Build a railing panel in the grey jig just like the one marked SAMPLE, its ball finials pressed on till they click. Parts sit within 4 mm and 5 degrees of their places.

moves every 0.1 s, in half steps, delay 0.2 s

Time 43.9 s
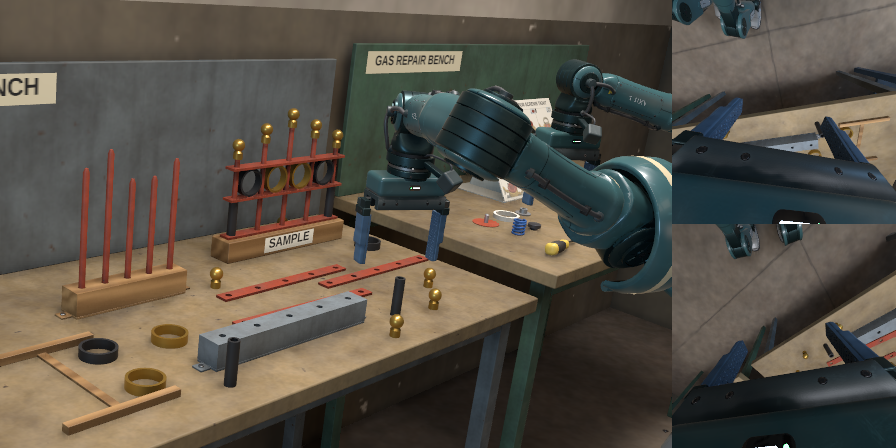C517 R607597641500600500409500458110e679559656 L535607571500600500409500459110e545544497

hold
R500494500 L500494500
R500480500e500482500 L500480500e500482500
R500464500e500464500 L500464500e500464500
R500452500e500454500 L500452500e500454500
R500452500e500454500 L500452500e500456500
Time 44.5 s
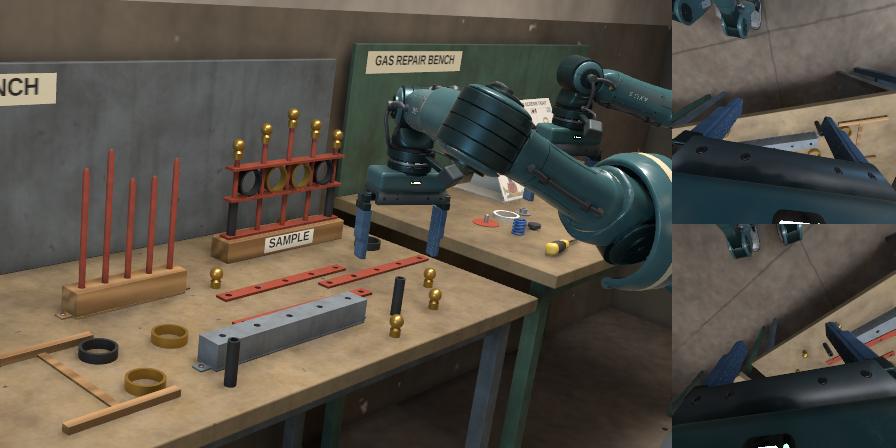C517 R607592641500600500409500458110e679555656 L534602571500600500409500459110e545540497

R500456500e500456500 L500456500e500456500
R500468500e501462502 L500468500e498458501
R500486500
R500498500 L500498500
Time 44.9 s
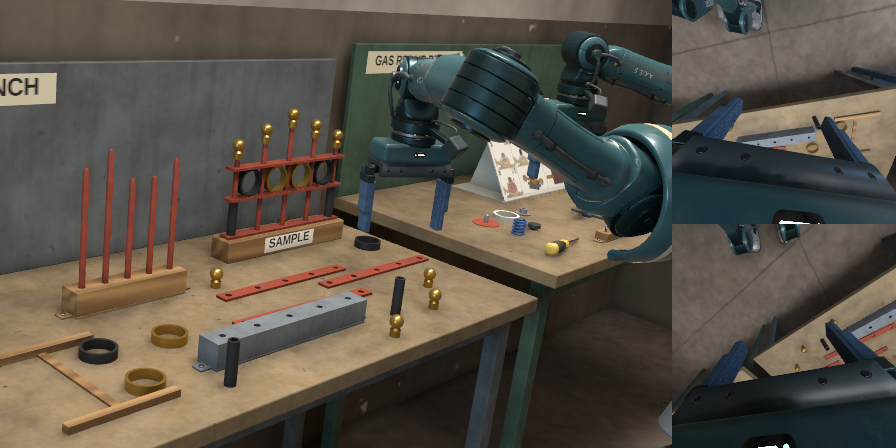C517 R607583641500600500409500458110e679546656 L534593571500600500409500459110e545531497

hold
hold
hold
hold
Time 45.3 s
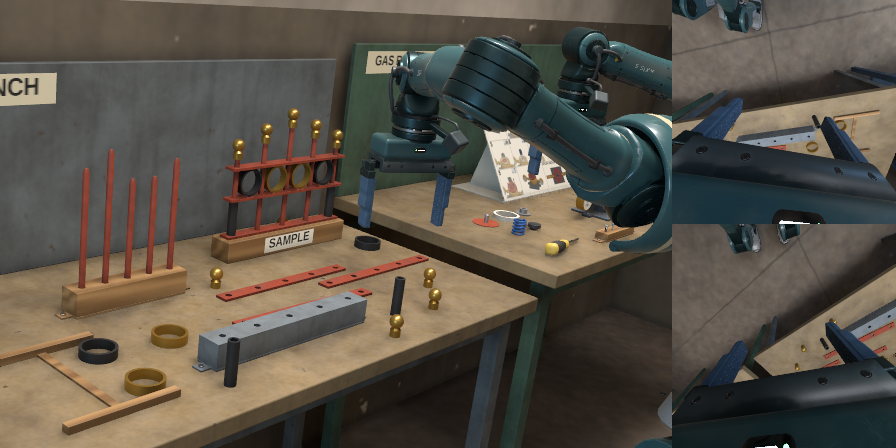C517 R607583641500600500409500458110e679545656 L534593571500600500409500459110e545530497

L499500503
L497502508504500500500
L496504515508500503500
L493504523512500503500
L491504533517500503500
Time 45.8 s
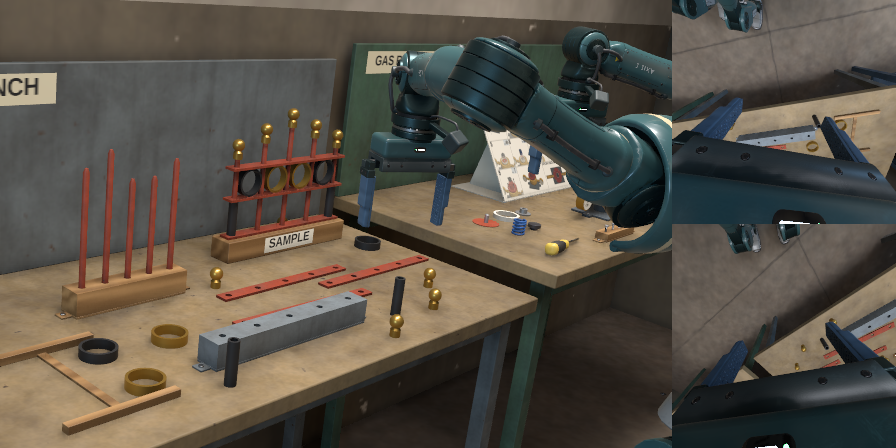C517 R607583641500600500409500458110e679545656 L534593572499600502409500459110e545531497

L487504542522500505500
L485502552528500507500
L486498560531502505500
L485494567534502506500e487532500
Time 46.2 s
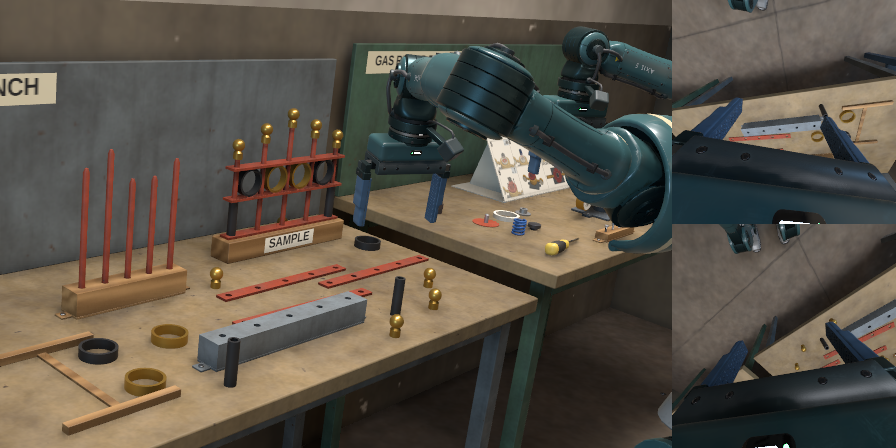C517 R607583641500600500409500458110e679545656 L532594580496599516409503459110e543534497

L485490576539502508500e486536502
L486484582544504508500e485536505
L490474589546504509500e483538506
L494464594550506507500e482540509
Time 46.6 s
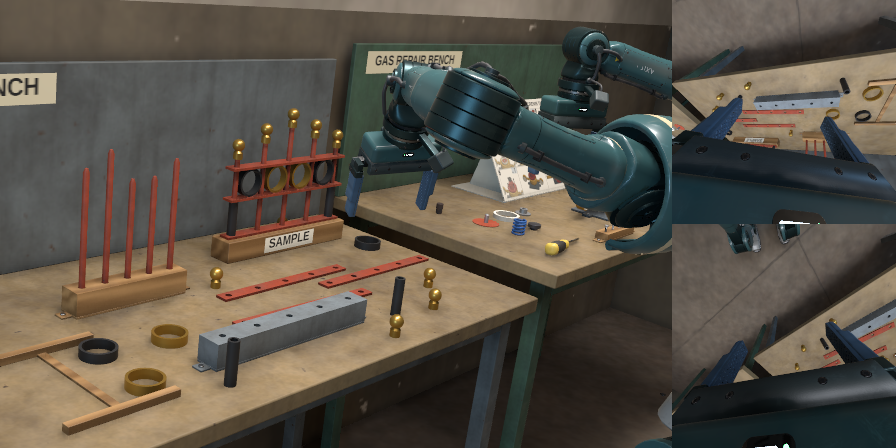C517 R607583641500600500409500458110e679545656 L529592595493591542408510462110e540541498

L502454597554508507500e483538515
L507440599557510508500e482536518
L517428596561512506500e482538522
L526416592563516506500e481540525
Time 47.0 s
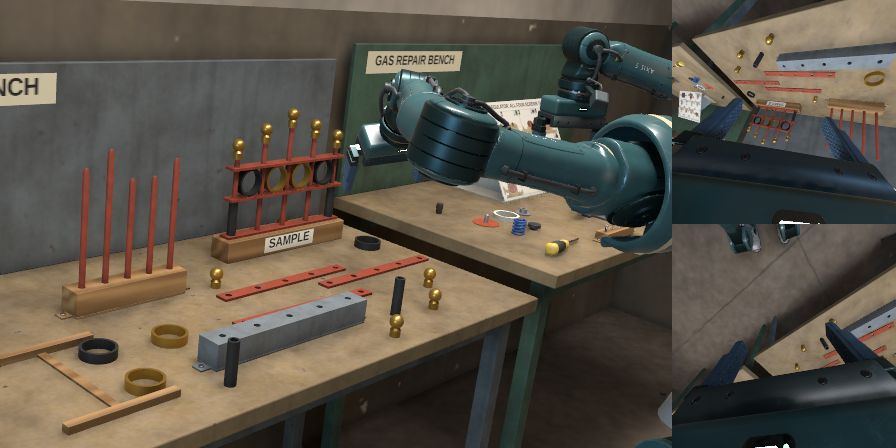C517 R607583641500600500409500458110e679545656 L529584615492568573406518473110e536550501

L536402585566518508500e479540530
L543390575569522514500
L543388557564522527500
L530398534556516542500
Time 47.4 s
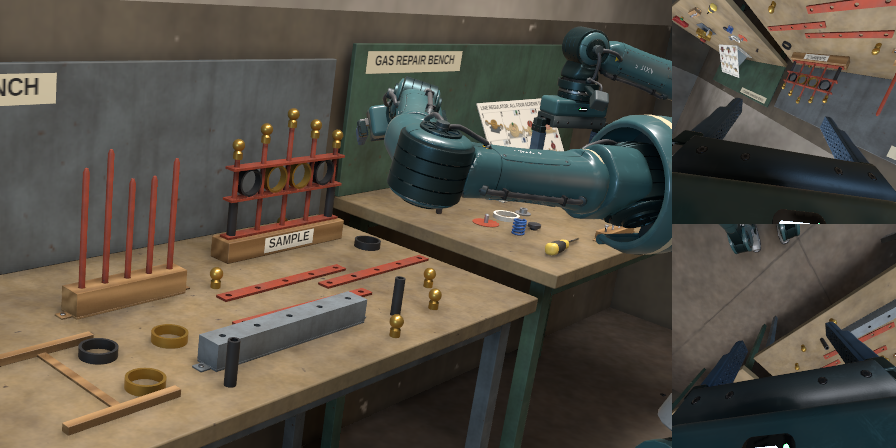C517 R607583641500600500409500458110e679545656 L535565634501528596403522494110e532559508

L525412519548514550500
L528422509544514554500
L538430504540514556500
L551438500538516557500
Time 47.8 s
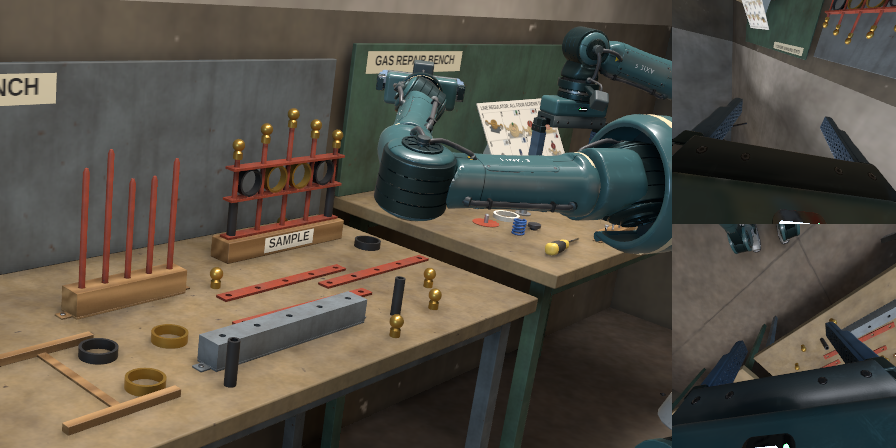C517 R607583641500600500409500458110e679545656 L542544641511490599401490510110e530563513

L561450497536520561500
L567464492532520562500
L573482490530520563500
L574496489527522565500
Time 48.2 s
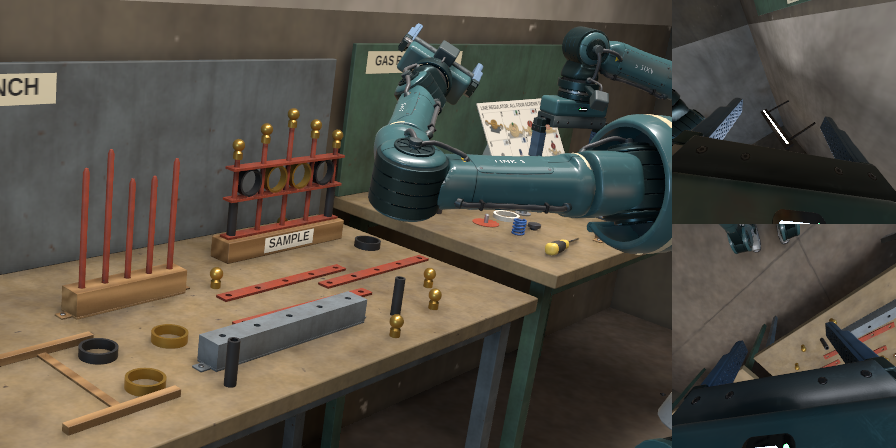C517 R607583641500600500409500458110e679545656 L554532640532472590417446512110e528563518

L573512490522522565500e496508529
L566526490518522565500
L560542491516520566500
L550550494512520567500
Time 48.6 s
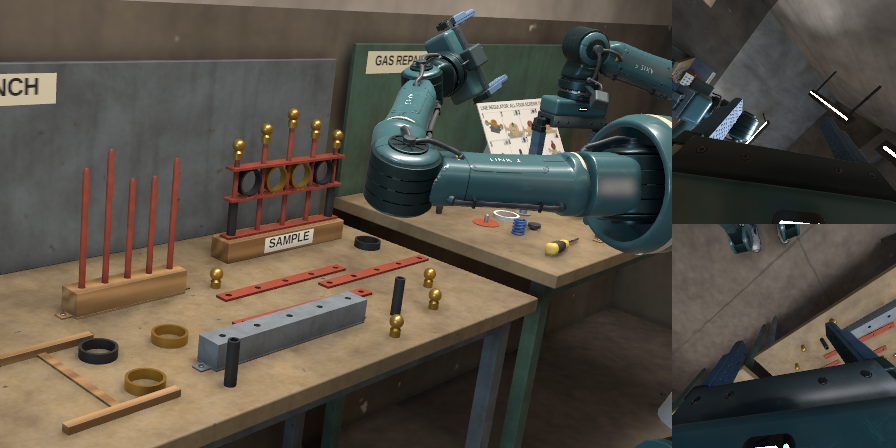C517 R607583641500600500409500458110e679546656 L570532637558477578453412509110e527565524

L539560497508518567500
L525566501505514566500
L513572505502512564500
L505574506496514562500
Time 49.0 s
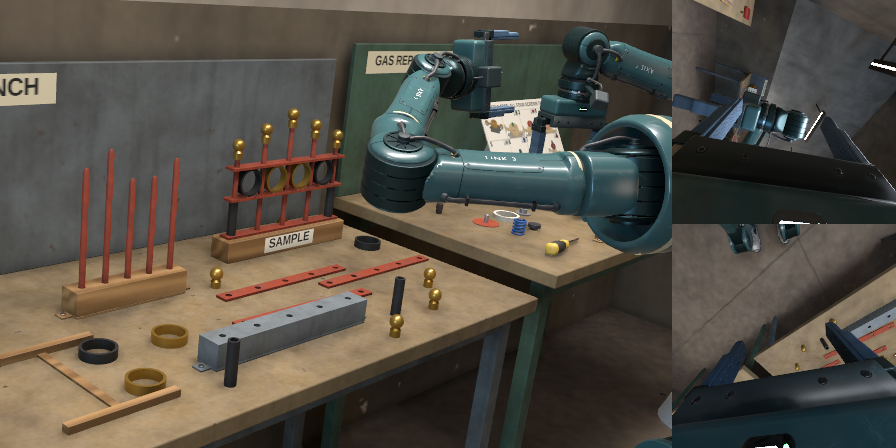C517 R607583641500600500409500458110e679545656 L579543636573503568501400503110e526563529

L503580510492516562500
L500584513485518561500e496494555
L492582515478516560500e498494565
L480574514475512559500
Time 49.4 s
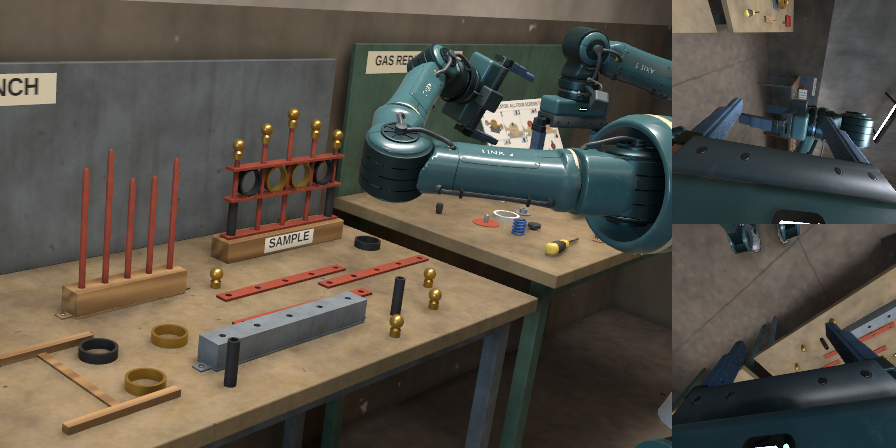C517 R607583641500600500409500458110e679546656 L581560638571539559546411503110e525562538

L471564514477508558500
L462552514478504555500
L459540511479500552500
L460530510479498548500
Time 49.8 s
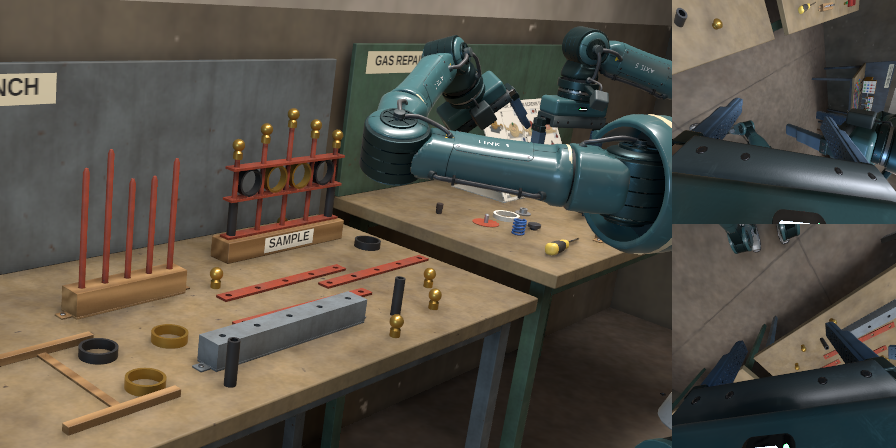C517 R607583641500600500409500458110e679545656 L577574641554571546576436509110e526560548

L466520507481496543500
L472512507480496536500
L478506504482496531500e515486546
L479502503484496527500e514490538
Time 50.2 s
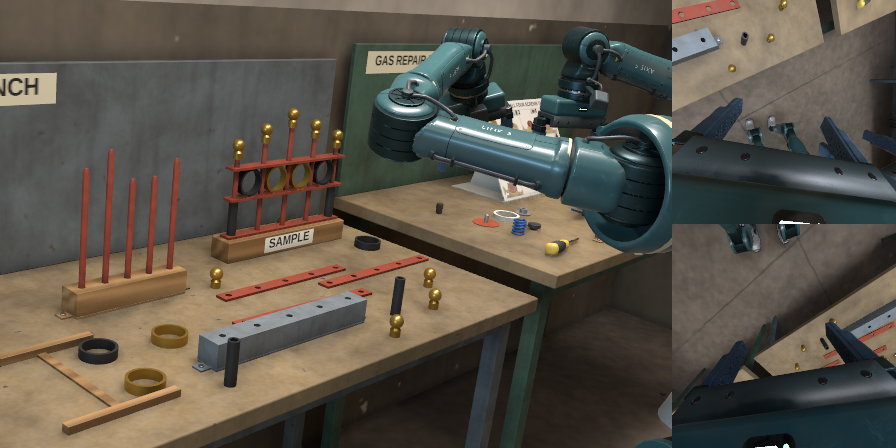C517 R607583641500600500409500458110e679545656 L569581644521592533594472518110e530553562

L481500502489494523500e512488530
L485496501492496520500e510486522
L489496501494496516500e510484515
L491496500496498511500e506488508
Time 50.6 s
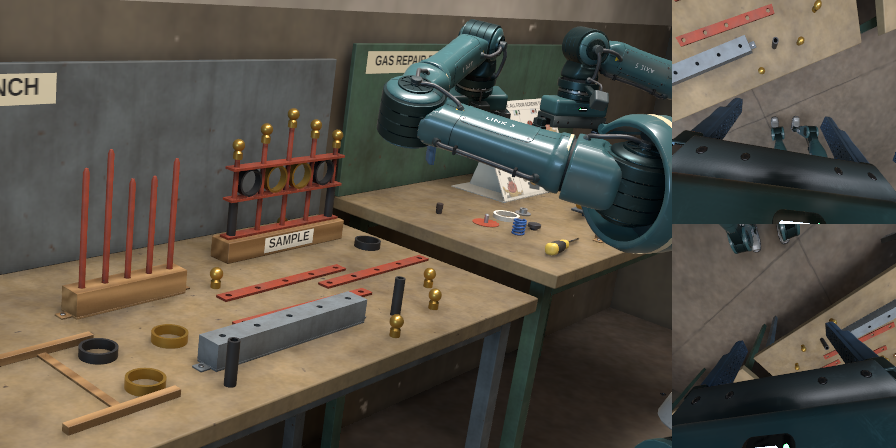C517 R607583641500600500409500458110e679545656 L565582644504597524597491523110e532551567

L496498500496500506500e503496507
hold
L500500500500500500500
hold
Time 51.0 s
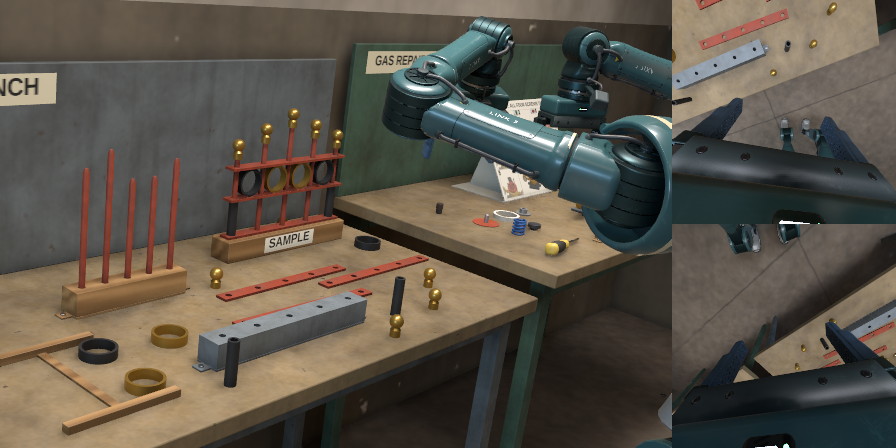C517 R607583641500600500409500458110e679545656 L563581645495598520597500525110e533549570

hold
hold
B503503502
B509507506
L498502501 B516512511
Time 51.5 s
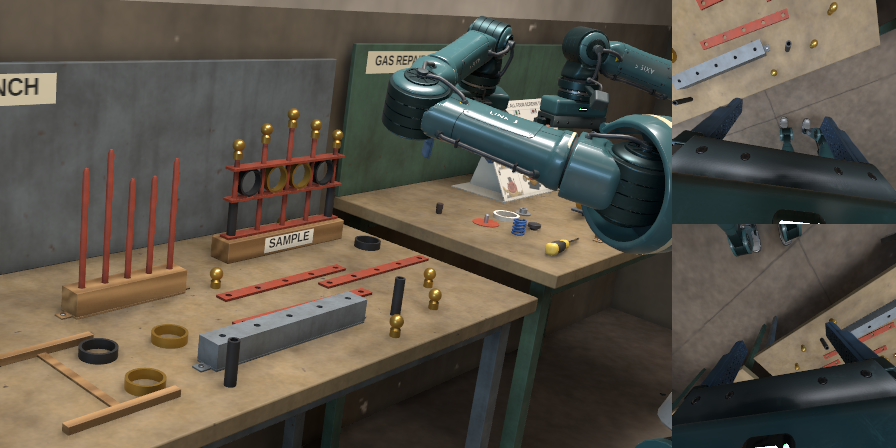C517 R607583641500600500409500458110e678546657 L563581645495598520597500525110e533549570

B521516514
B526521518
B531525521
B536529524
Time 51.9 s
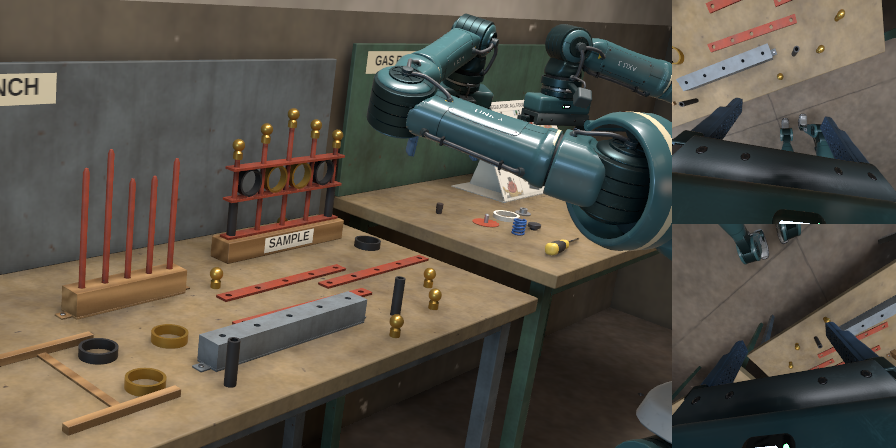C517 R596583643500600500411499455110e665546662 L552581645494598520596500528110e523549569

B540532527
B543534530
B545536531
B547538532
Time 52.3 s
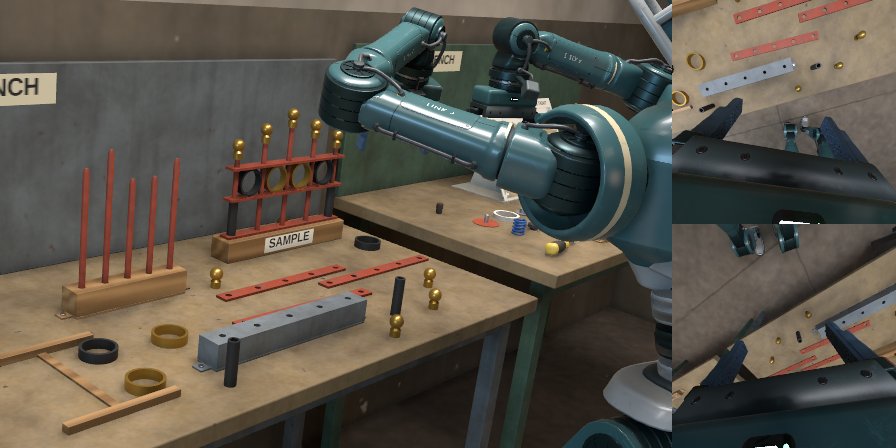C517 R571583647500600500414499449110e636545671 L526581646492598520594500535110e502549568

B548540533
B549540534
B548539533
B547538532
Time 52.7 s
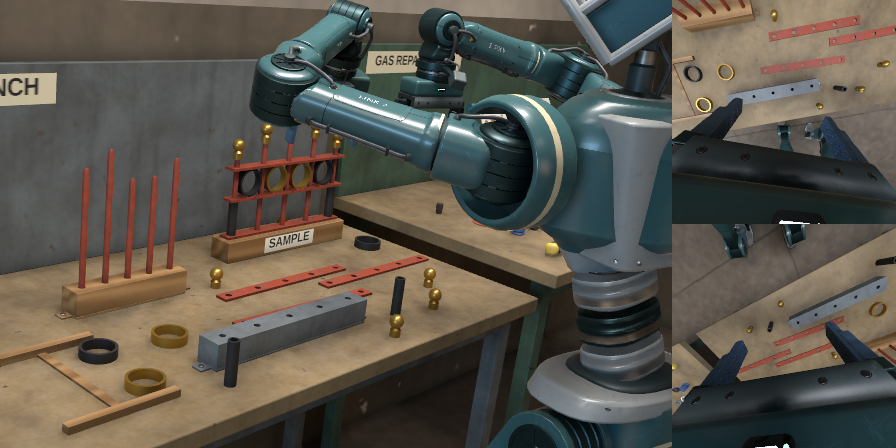C517 R538583649500600500420500441110e601545680 L494581644491598519590500544110e477549563

B545537531
B543535530
B540532527
B536529525
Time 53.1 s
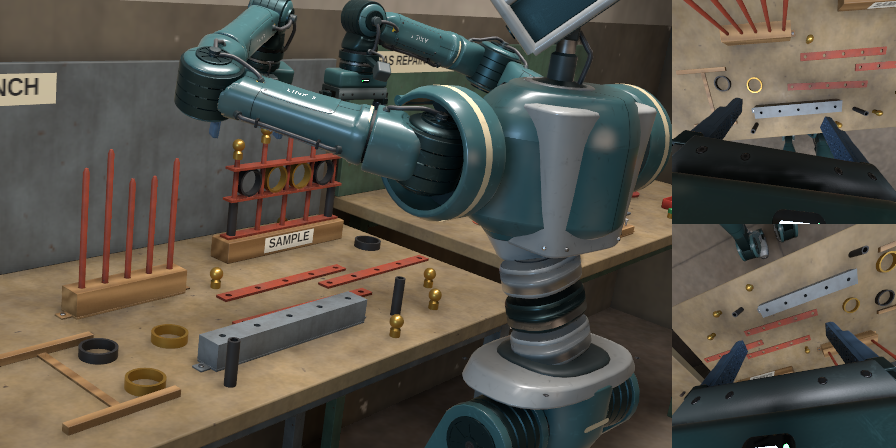C517 R506583648500600500426500433110e566545684 L462581638489598518585500553110e454549557

B531525522
B526521518
B522517514
B516513511
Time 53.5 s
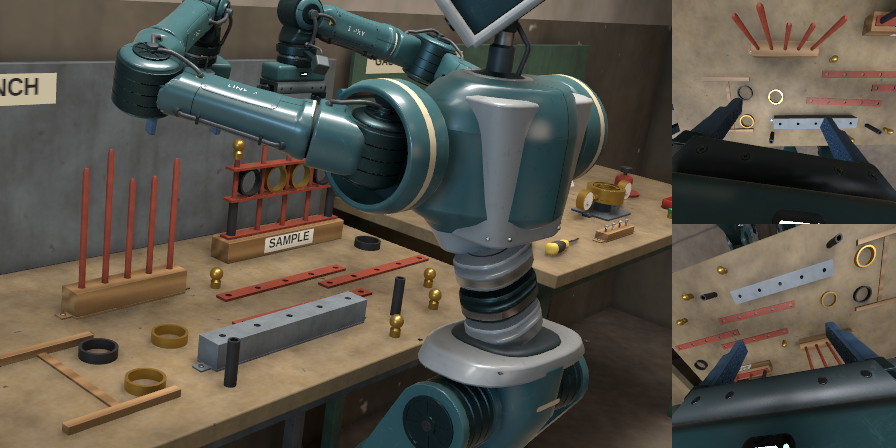C517 R482583645500600500431500428110e541545686 L439581632488598517581500559110e438549551

B510508507
hold
hold
hold
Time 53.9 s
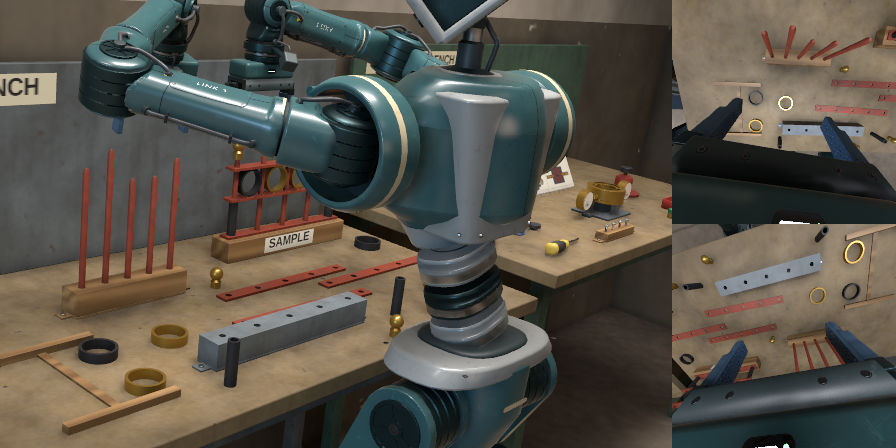C517 R472583643500600500433500426110e533545686 L430581629488598517579500561110e433549549

hold
hold
hold
hold
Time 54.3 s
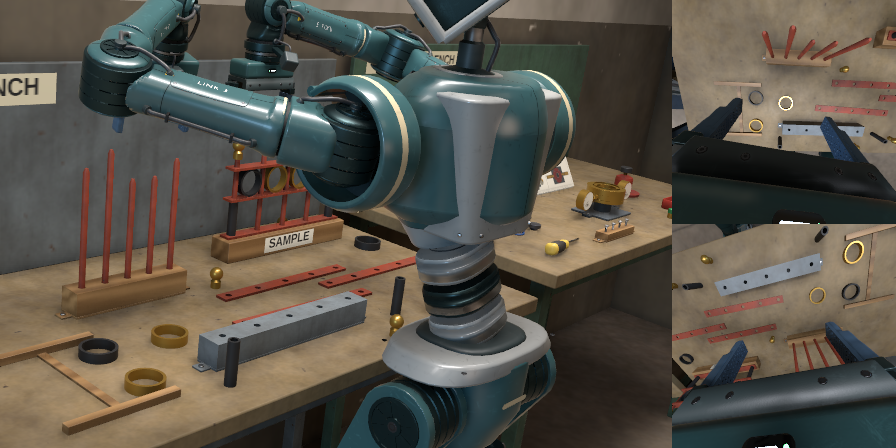C517 R473583643500600500433500426110e533545686 L431581629487598517579500561110e433549549

R516518524498512501460e527494525 L496516529500512500460
R530538550496526502460e548500546 L492534557500526500460
R537552569494540501460e560518556 L492548579500540500460
R539558572492548502460 L489550587500550500460
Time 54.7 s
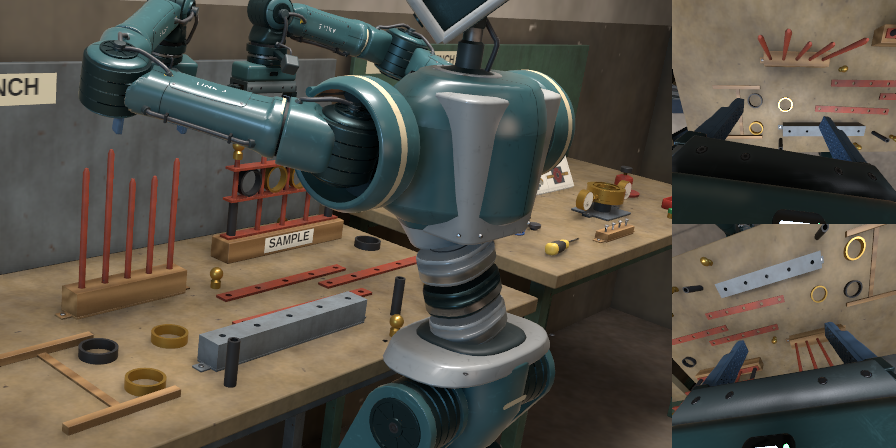C517 R476587648499600499426498433099e538545690 L430585635489598518585500553097e433550553

R539558572492552502462 L489552587502556499460
R539554572492554502500 L490550585502558499460
R538550575492556502500 L490550585502558499466
R536548576495556503500 L490548585503556501500
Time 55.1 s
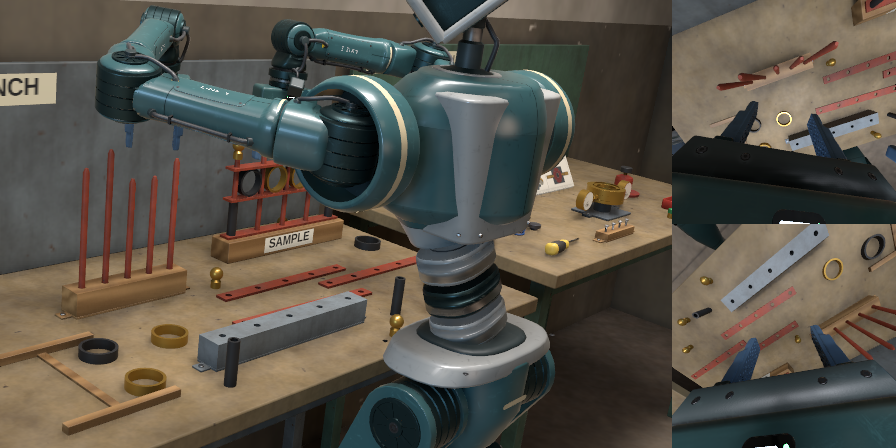C517 R485599664496600494407494465063e553553702 L428595654497598521599499517061e435555569

R537544578495556503500 L492544575503546501500
R540540578492554502500 L493534559501534502500
R542536582492554502500 L495520536501520502500
R542534584493554503500 L497508517
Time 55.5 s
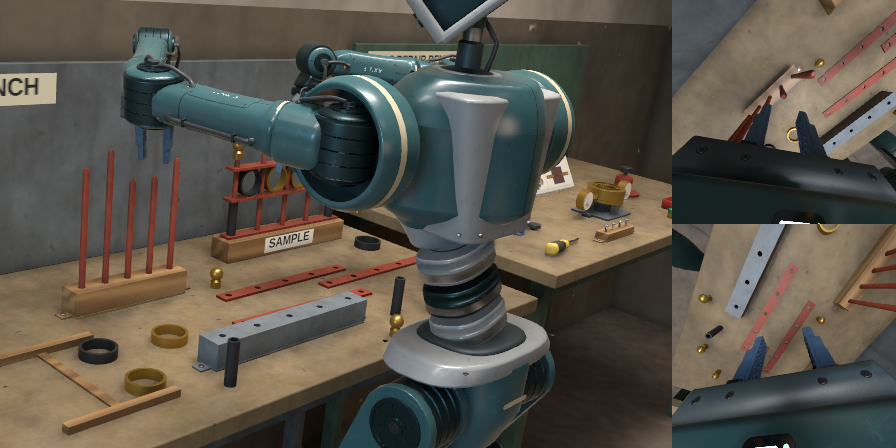C517 R493609680491599491401492506052e570559708 L426605669504598521598499483036e442560585

R543532586493554503500
R545530589492556502500 L498500501500500500500
R548530590494556501500
R550532591495554503500 L501500502
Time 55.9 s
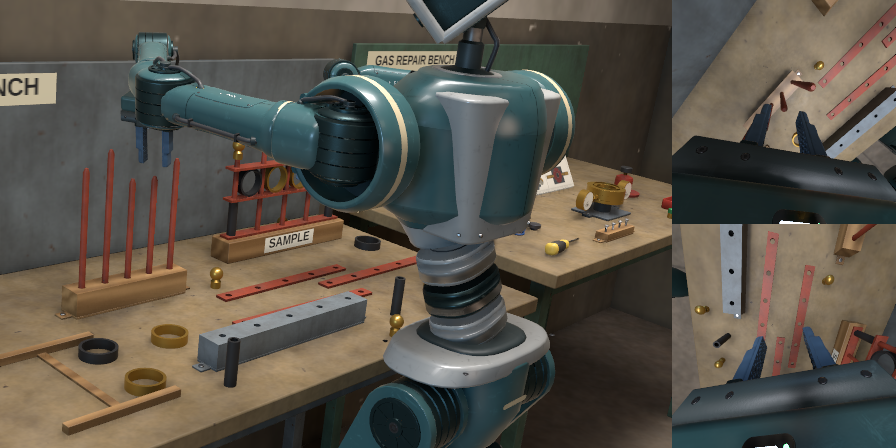C517 R503616699485598490412491546052e587563710 L426606671505598522598500479036e443560588

R553532588493554503500
R555534587492556502500
R555538582494556501500
R554542576495554503500
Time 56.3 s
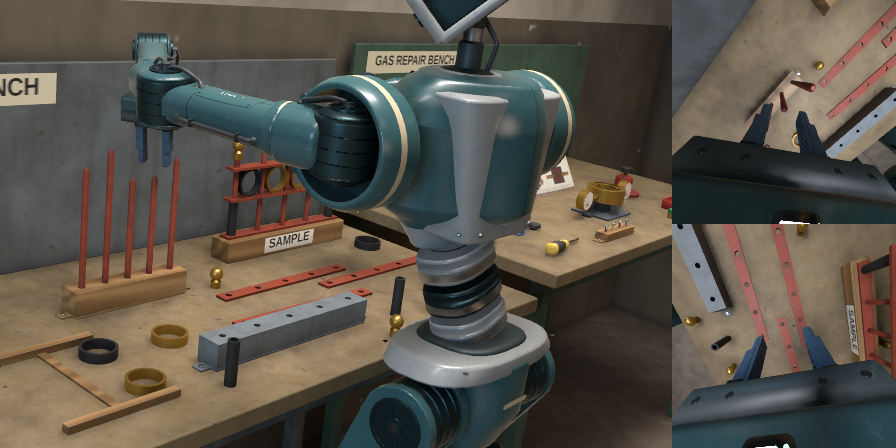C517 R515623718480598492438494578052e600566708 L426606672505598521598500479036e443560588

R555548569493554503500
R554552561493554503500
R548552550495550503500
R541548538496544500500
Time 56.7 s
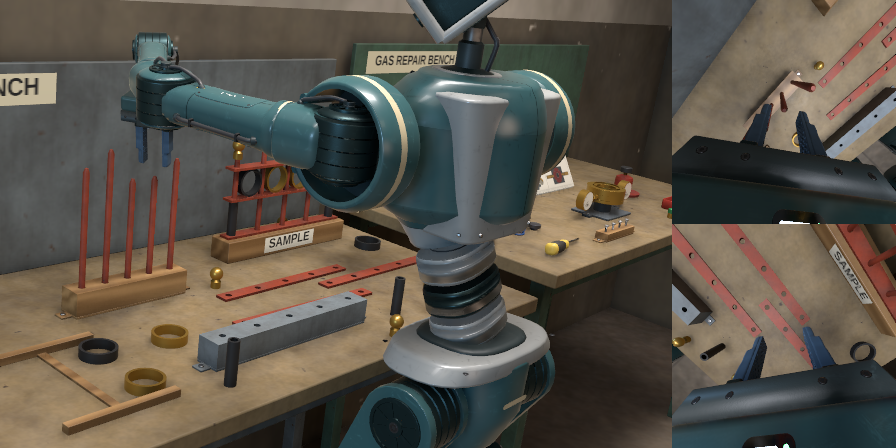C517 R528633733475597496474497597052e610568706 L426606672505598521598500479036e443560588

R524530522497526499500
R508510507498510501500
hold
hold
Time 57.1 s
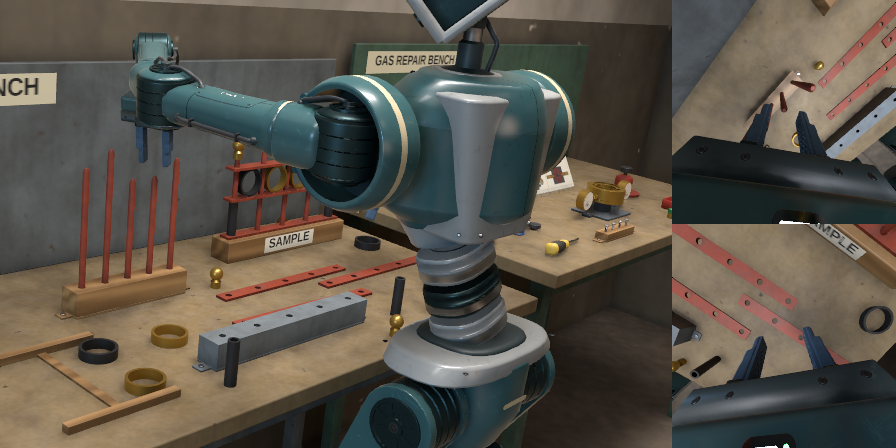C517 R533640738474597499495500600052e613570705 L426606672505598521598500479036e443560588

L502522499502500499500
L503544501
L502552499
L502546499
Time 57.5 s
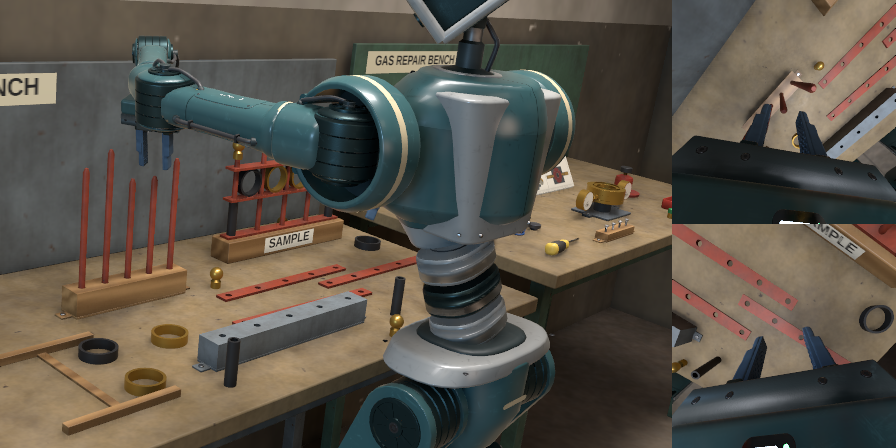C517 R533640738474597499495500600052e613570705 L426610672505597522598500479036e443563587

L500540500
L500530500
L500516500
hold
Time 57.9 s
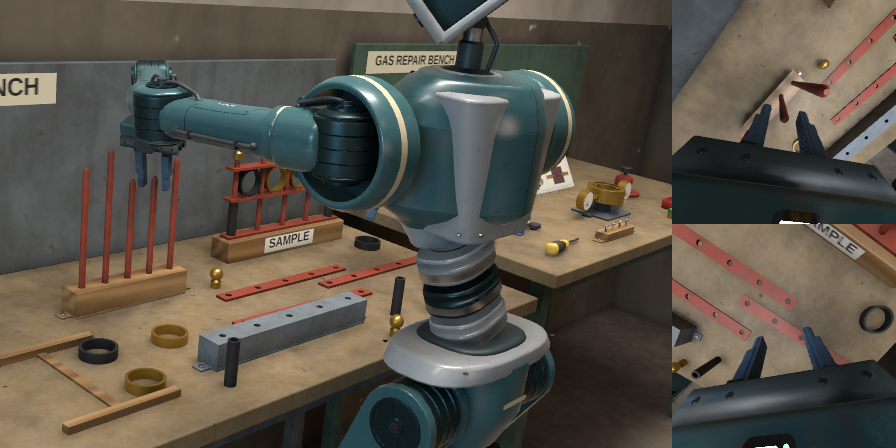C517 R533640738474597499495500600052e613570705 L426619672505597522598500479036e443567587

hold
L500500500500502500464
hold
hold
hold
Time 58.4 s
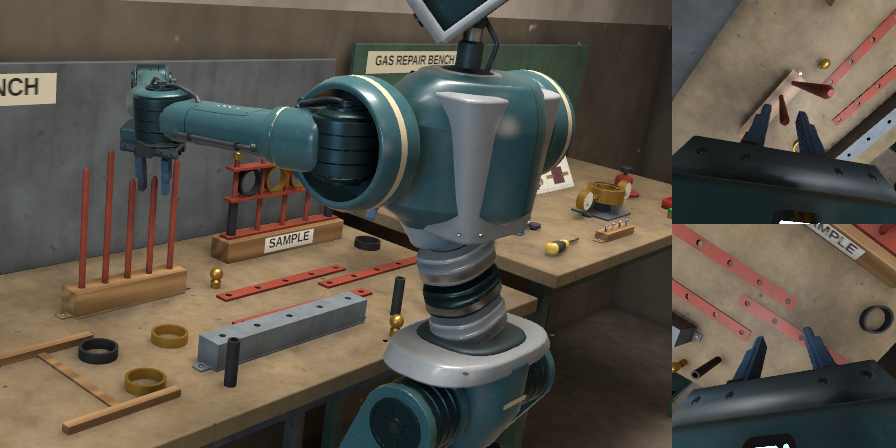C517 R533640738474597499495500600052e613570705 L426619672505597522598500479027e443567587

hold
hold
hold
hold
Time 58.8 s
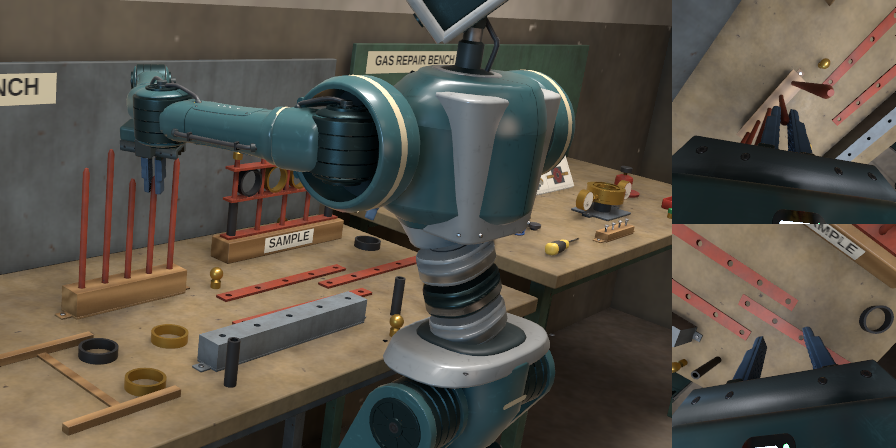C517 R533640738474597499495500600052e613570705 L426619672505597522598500479011e443567587

L500470500
L500442500
L500426500
L506434499
L525448501
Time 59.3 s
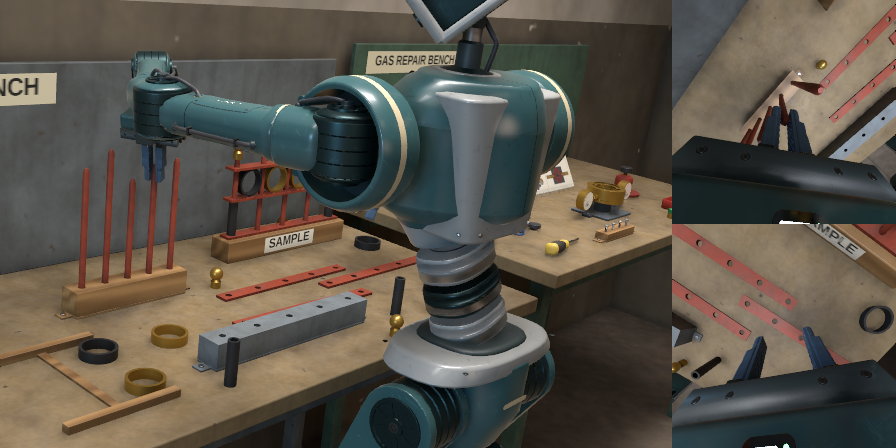C517 R533640738474597499495500600052e613570705 L426610672505597522598500478011e443562587

L549466501
L578480500
L599488499
L610494498
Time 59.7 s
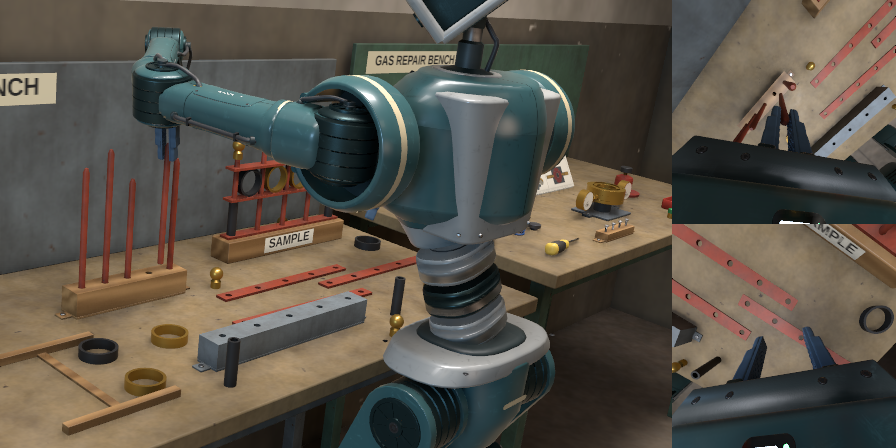C517 R533640738474597499495500600052e613570705 L436602671505597522598500478011e442559586

L609498496
L609496496
L610496494
L610494494
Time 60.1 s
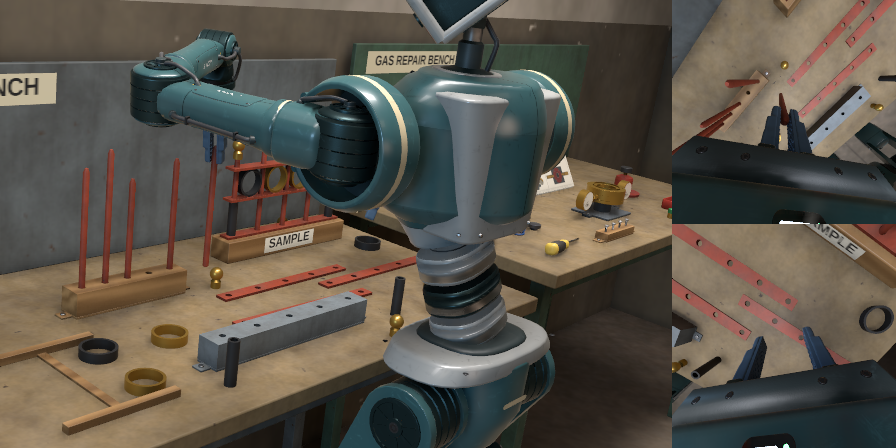C517 R533640738474597499495500600052e613570705 L460601670505597522598500478011e442558586

L610492494
L608490495
L608492495
L608496495
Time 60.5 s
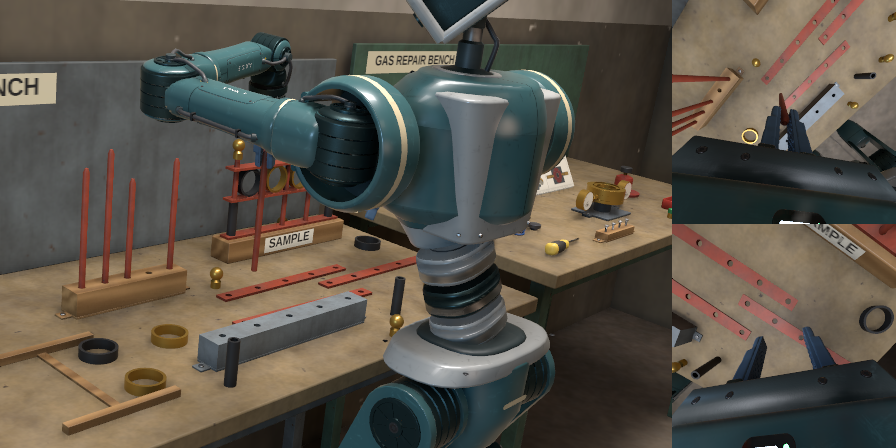C517 R533640738474597499495500600052e613570705 L484600668505597522598499478011e445557591

L609500496
L610506498
L607510502
L599514503
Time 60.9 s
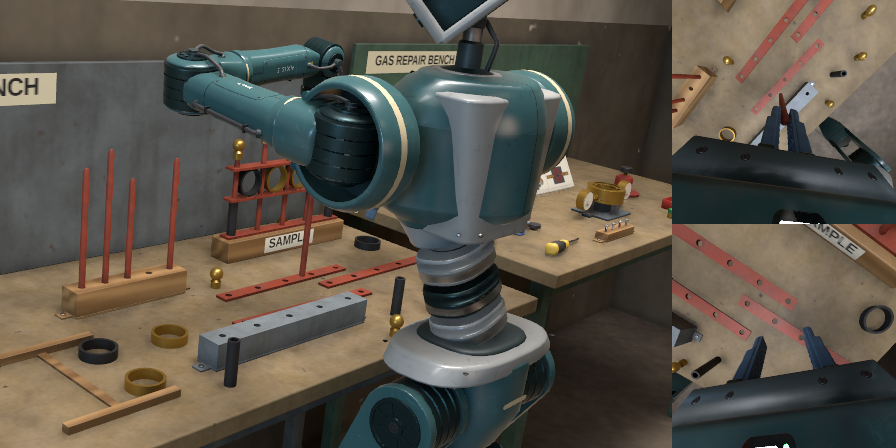C517 R533640738474597499495500600052e613570705 L507600667505598521598499478011e454555601

L582516505
L547520502
L516518501
L500512500
